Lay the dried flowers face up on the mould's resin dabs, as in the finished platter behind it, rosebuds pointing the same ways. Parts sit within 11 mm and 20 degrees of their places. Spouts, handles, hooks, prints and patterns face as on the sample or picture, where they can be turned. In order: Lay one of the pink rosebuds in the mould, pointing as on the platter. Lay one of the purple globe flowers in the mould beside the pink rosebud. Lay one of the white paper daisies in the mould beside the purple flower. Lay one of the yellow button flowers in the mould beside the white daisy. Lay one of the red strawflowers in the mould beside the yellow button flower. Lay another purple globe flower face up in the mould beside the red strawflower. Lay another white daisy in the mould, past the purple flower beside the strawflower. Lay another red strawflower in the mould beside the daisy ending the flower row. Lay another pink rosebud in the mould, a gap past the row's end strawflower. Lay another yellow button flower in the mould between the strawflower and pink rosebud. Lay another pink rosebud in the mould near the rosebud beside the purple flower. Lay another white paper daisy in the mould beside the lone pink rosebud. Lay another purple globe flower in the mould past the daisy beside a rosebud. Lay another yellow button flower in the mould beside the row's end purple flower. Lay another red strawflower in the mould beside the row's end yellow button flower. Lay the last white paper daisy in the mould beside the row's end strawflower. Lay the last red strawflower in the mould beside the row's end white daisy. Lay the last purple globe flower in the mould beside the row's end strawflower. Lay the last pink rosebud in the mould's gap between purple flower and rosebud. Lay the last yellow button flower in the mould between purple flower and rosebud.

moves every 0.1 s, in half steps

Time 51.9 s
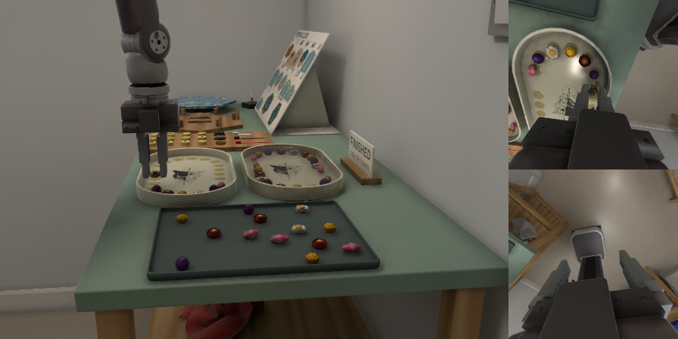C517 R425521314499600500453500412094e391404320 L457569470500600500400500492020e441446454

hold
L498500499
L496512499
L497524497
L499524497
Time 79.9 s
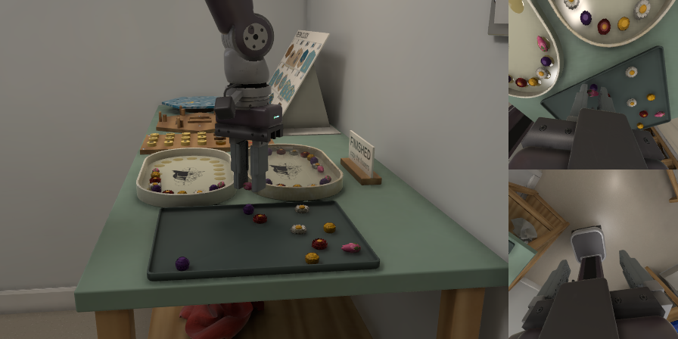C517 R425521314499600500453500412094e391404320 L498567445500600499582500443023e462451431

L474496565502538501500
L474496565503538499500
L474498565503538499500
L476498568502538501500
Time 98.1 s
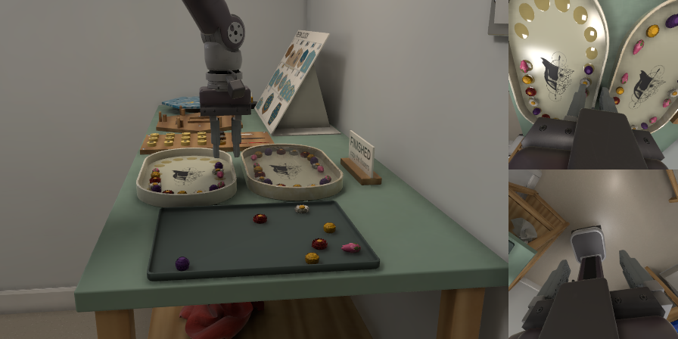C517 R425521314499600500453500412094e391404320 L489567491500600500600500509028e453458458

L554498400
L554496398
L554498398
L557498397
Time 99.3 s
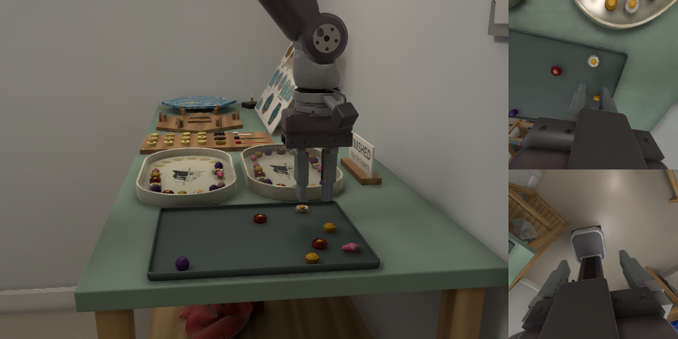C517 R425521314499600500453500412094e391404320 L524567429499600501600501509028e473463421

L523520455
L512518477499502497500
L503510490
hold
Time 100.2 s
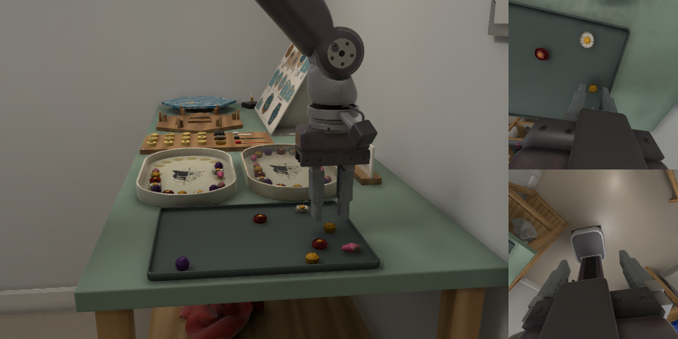C517 R425521314499600500453500412094e391404320 L527572422500600500600500508028e475469417

L499524497
L498516499
L498506499
hold
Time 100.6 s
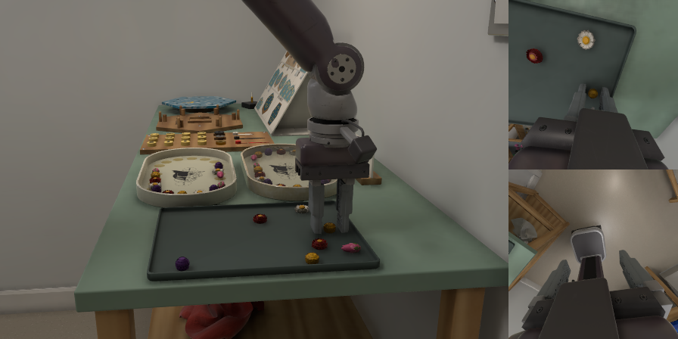C517 R425521314499600500453500412094e391404320 L528576422500600500600500508028e475473417

hold
L496496499500500500486
L498498499
L498498499
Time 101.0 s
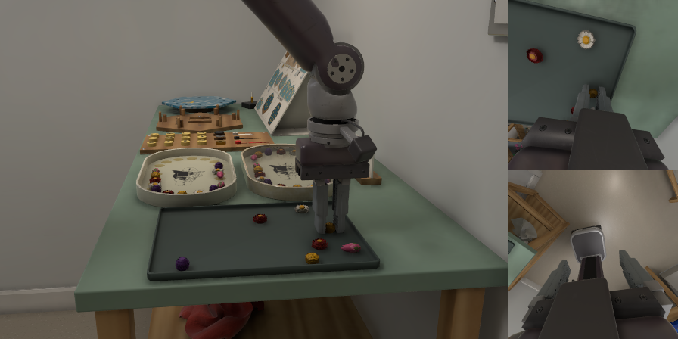C517 R425521314499600500453500412094e391404320 L528576422500600500600500508016e475473417

hold
hold
hold
L498482499
L496464501
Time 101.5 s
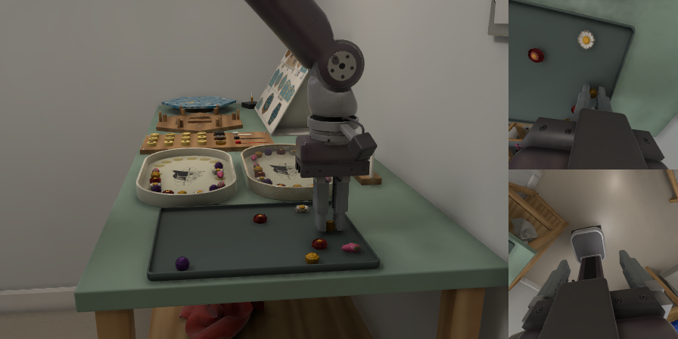C517 R425521314499600500453500412094e391404320 L528574422500600500600500508015e475472417

L490456511
L483460526
L474470548e484470529
L463482568e479478539
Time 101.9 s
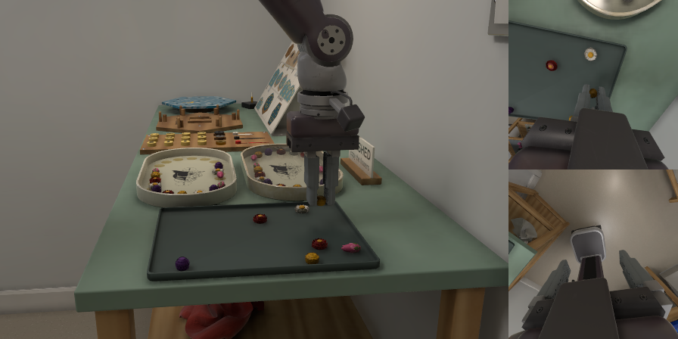C517 R425522314499600500453500412094e391404320 L524567430500600500600500508015e473464420

L452494583
L447496592
L445498598
L447496598
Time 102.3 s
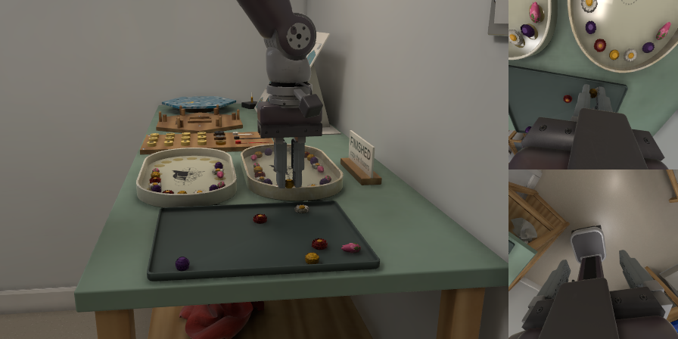C517 R425521314499600500453500412094e391404320 L513567449500600500600500508015e468460432

L445498598
L445498598
L444498600
L446496600
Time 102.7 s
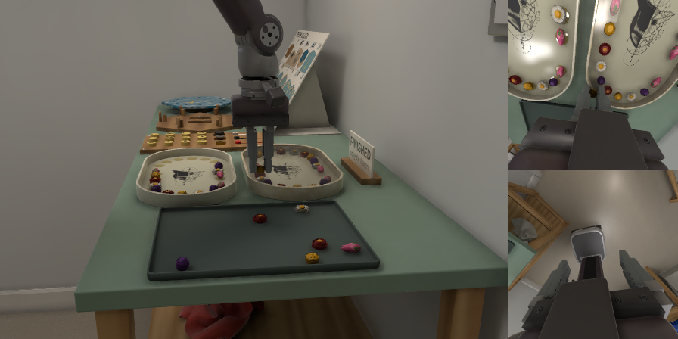C517 R425521314499600500453500412094e391404320 L502567470500600499600500508015e462458445

L445498598502498501500
L445498598
L445498598
L447498596
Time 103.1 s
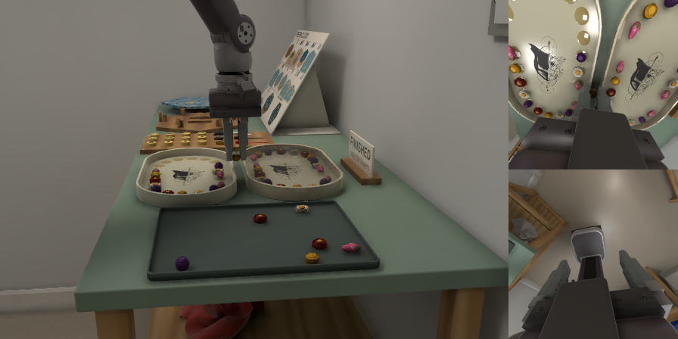C517 R425521314499600500453500412094e391404320 L491567490500600499600500509015e455460456

L449498591
L455500580
L466506560
L476512541
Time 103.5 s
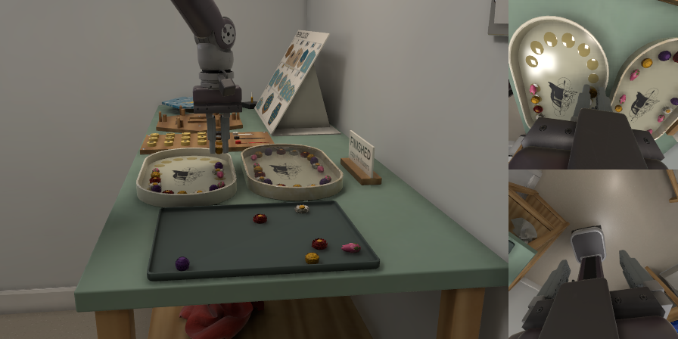C517 R425521314499600500453500412094e391404320 L483568506500600499600500509015e449464466

L489510522
L493506508
hold
hold
hold
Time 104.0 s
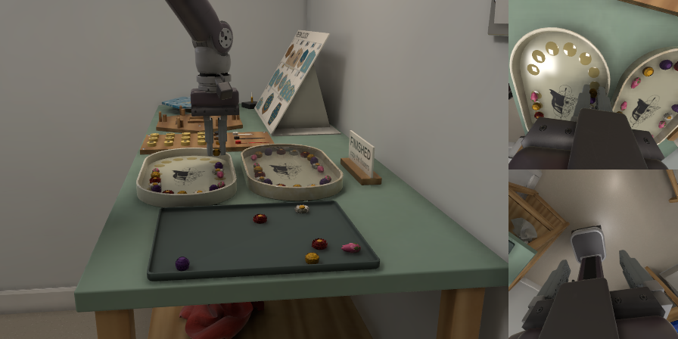C517 R425521314499600500453500412094e391404320 L482569508500600500600500509015e448467467

hold
L501512498
L501524498
L499526497
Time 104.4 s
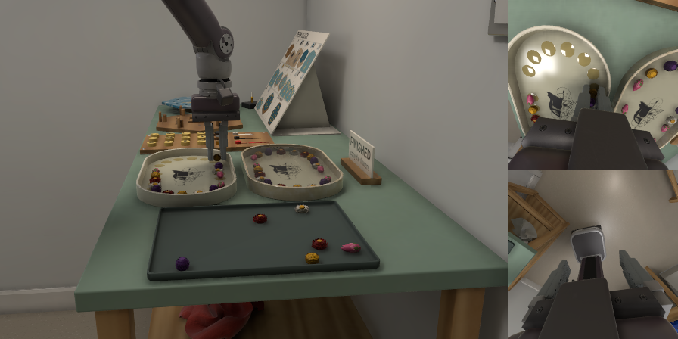C517 R425521314499600500453500412094e391404320 L483573507500600500600500509015e448469467

L498518499
L498510499
L498504499500500500506
hold
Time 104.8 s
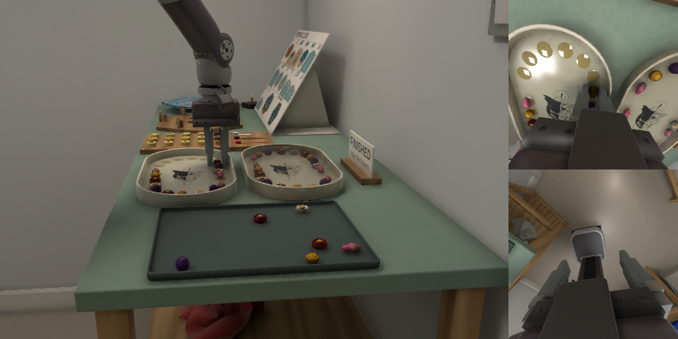C517 R425521314499600500453500412094e391404320 L483575507500600500600500509021e449472468

hold
hold
hold
hold
L499476497
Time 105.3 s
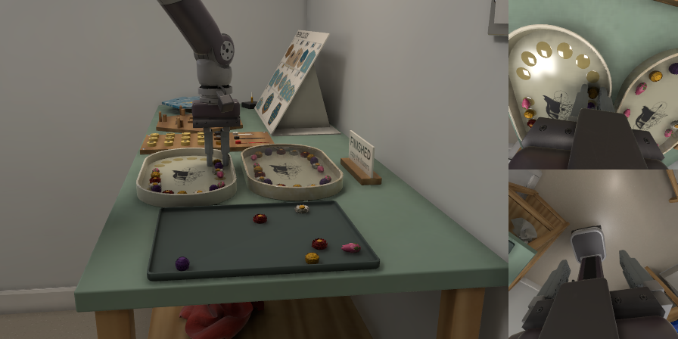C517 R425521314499600500453500412094e391404320 L483575508500600500600500509021e449472468

L499458496
L502456486
L507466471500498500511
L519478449500496500500
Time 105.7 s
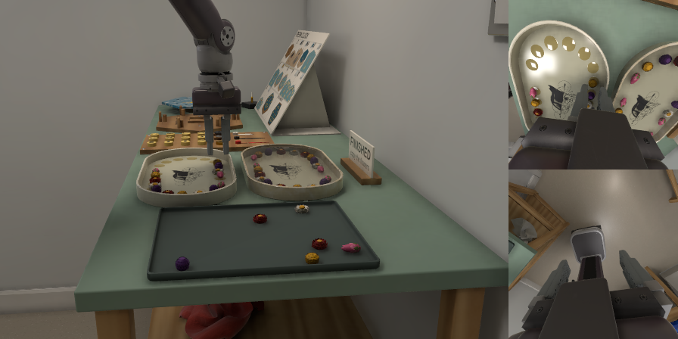C517 R425521314499600500453500412094e391404320 L484568505500600500600500509026e449464466

L527488429500496500500
L533494412500496500500
L536496402500496500500
L538498397498496499500
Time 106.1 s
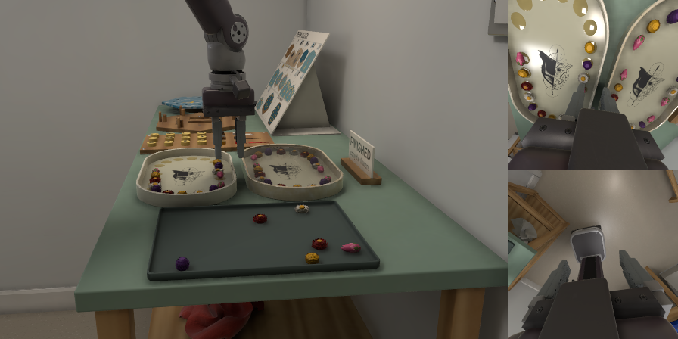C517 R425521314499600500453500412094e391404320 L491566488500600501599500512032e454458456

L539498399498496499500
L539498399498496499500
L540498397498496499500
L538498397498494499500
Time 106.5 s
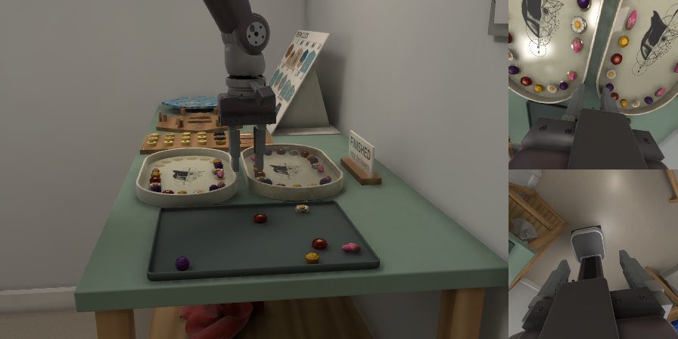C517 R425521314499600500453500412094e391404320 L499566466500600500599500515032e460455444

L538498397
L537498399498496499500
L538498397498496499500
L540498397498496499500
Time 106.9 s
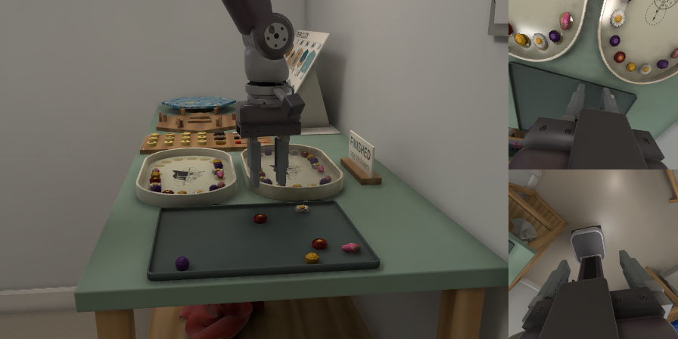C517 R425521314499600500453500412094e391404320 L506567448499600500598500518032e466455432

L540498397498496499500
L540496397498494499500
L539498399
L535500404499496497500
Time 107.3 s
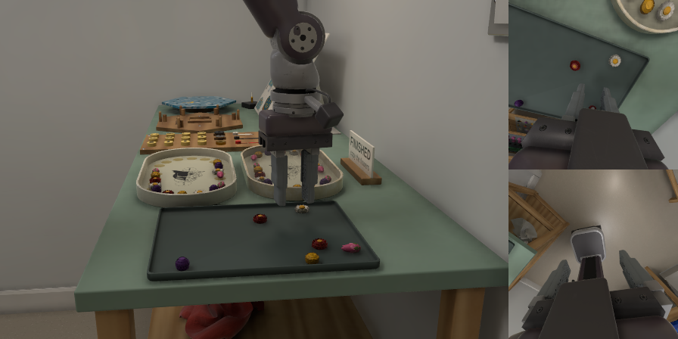C517 R425521314499600500453500412094e391404320 L516566424499600500598501522032e470457418

L532504416499496497500
L525512437498496499500
L516522457498496499500
L507518477
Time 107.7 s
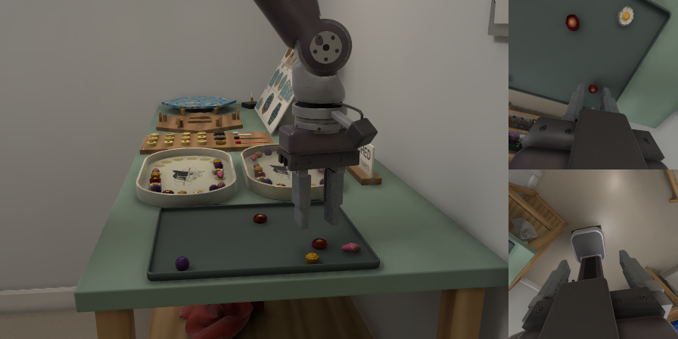C517 R425521314499600500453500412094e391404320 L521570410499600500597501525032e473462410

L503508490
hold
hold
hold
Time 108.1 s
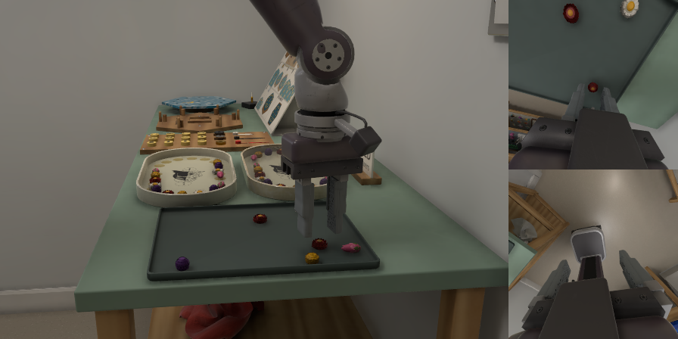C517 R425521314499600500453500412094e391404320 L522571409500600500597500525032e473464410

L498512499
L499524497
L496524499
L496516499
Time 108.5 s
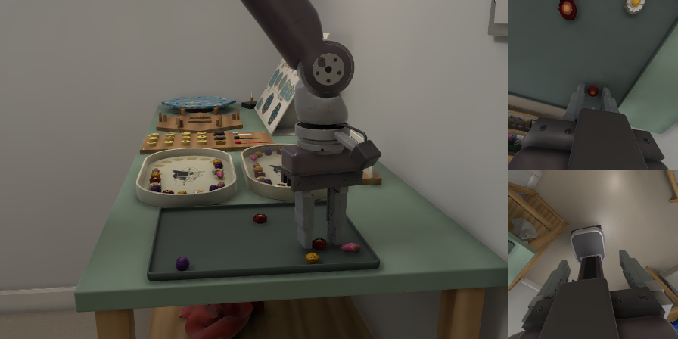C517 R425521314499600500453500412094e391404320 L522575409500600500597500525032e473467409

hold
hold
hold
L498498499500500500485
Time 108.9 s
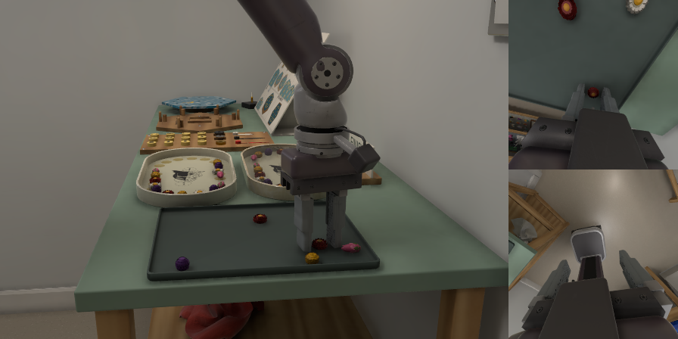C517 R425521314499600500453500412094e391404320 L522576409500600500597500525031e473468409

hold
hold
hold
hold
hold
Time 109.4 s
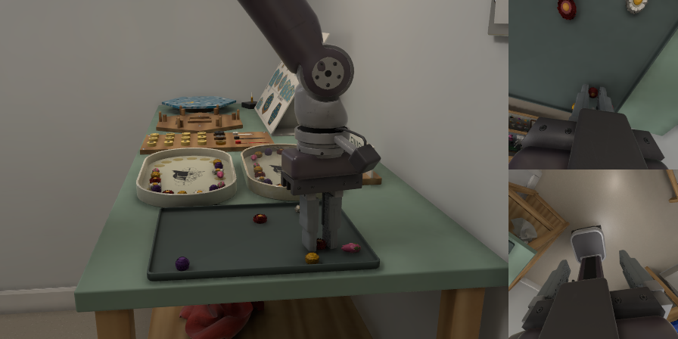C517 R425521314499600500453500412094e391404320 L522576409500600500597500525019e474468410

L498480499
L497464501
L492458512500498500500
L484462529502496501500
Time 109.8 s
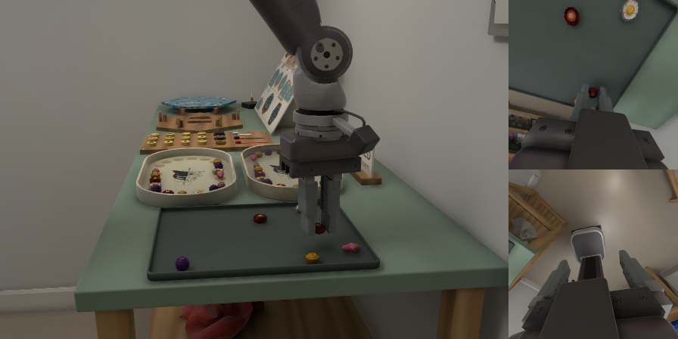C517 R425521314499600500453500412094e391404320 L521570411500600500597500526019e473463410

L476470553502494501500
L469482574500492500500
L461492593500492500500
L456496603500492500500
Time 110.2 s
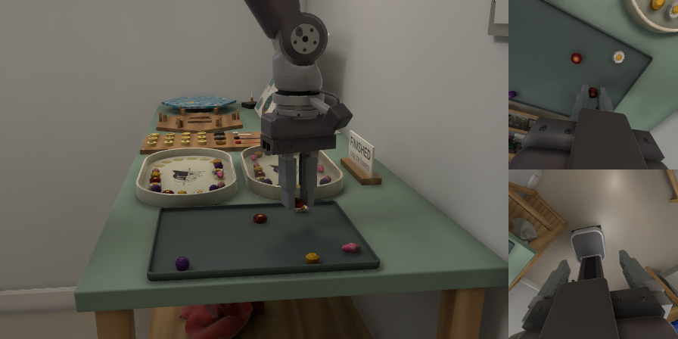C517 R425521314499600500453500412094e391404320 L515567427500600500595500531019e470457419

L454498609500492500500
L452498608502492501500
L454498607502492501500
L454498607502492501500
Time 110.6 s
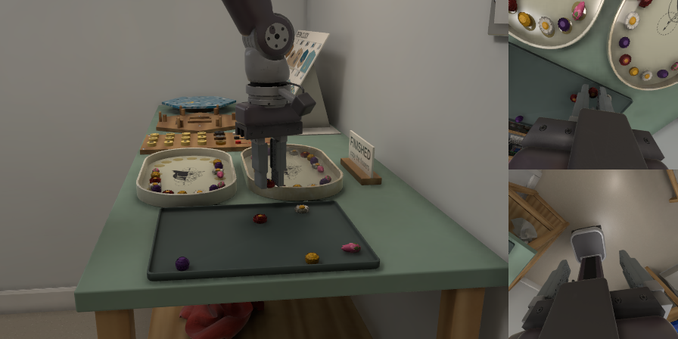C517 R425521314499600500453500412094e391404320 L506567450500600499593500537019e465455433

Re500498500 L454498609502492501500e469508563
L454498609502492501500
L454498609502492501500
L454498607502492501500
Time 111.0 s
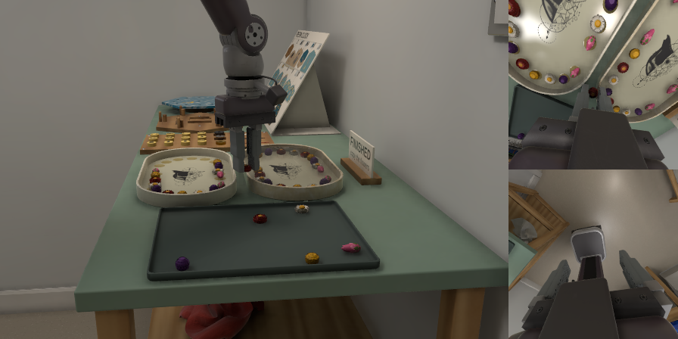C517 R425521314499600500453500412094e391404320 L496567472500600499591500542019e459456446

L454496609502492501500
L454498609502492501500
L454498607502492501500
L454498607502492501500
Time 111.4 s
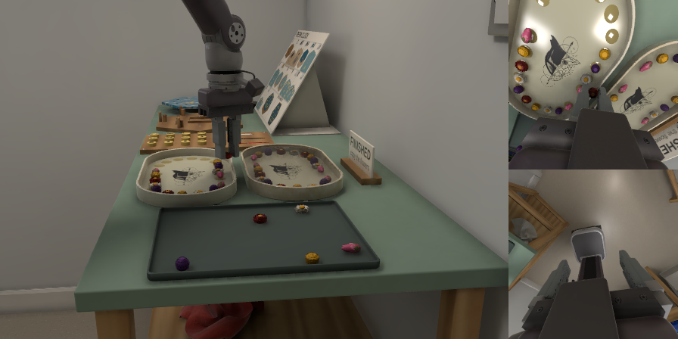C517 R425521314499600500453500412094e391404320 L487567495500600499588501548019e452460459

L459498600502490501500
L463502589502492501500
L471506568503492499500
L481510546503494499500
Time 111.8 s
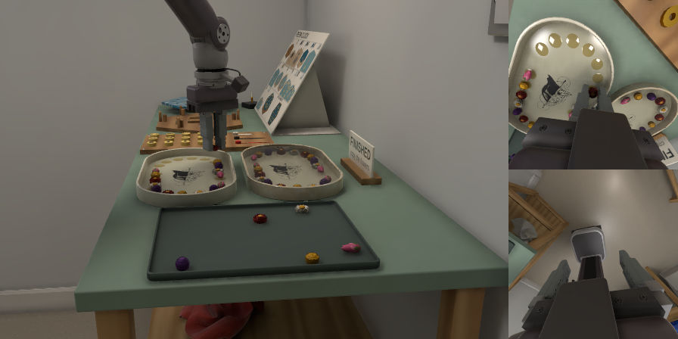C517 R425521314499600500453500412094e391404320 L481568512500600499585500553019e447467469

L488510523502496501500
L495506509
hold
hold
hold
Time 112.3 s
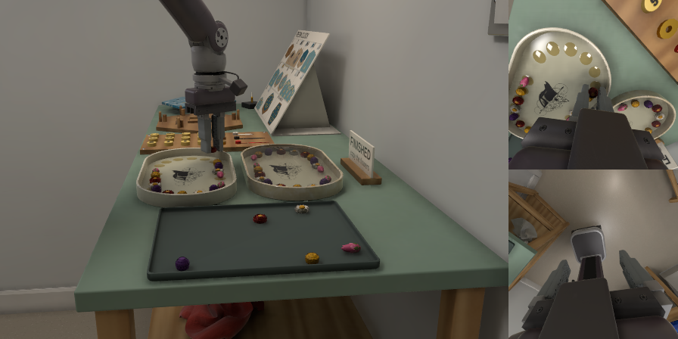C517 R425521314499600500453500412094e391404320 L480569514500600500584500554019e446470470

hold
L500512500
L500524500
L498526499
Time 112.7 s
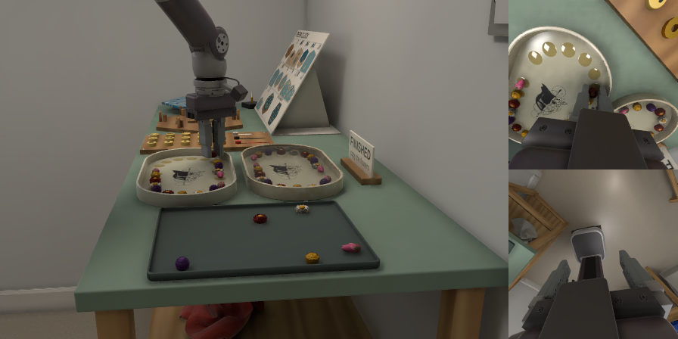C517 R425521314499600500453500412094e391404320 L480573514499600500584501554019e446472470

L498518499
L499510497
L499502497501500498506
L498500499
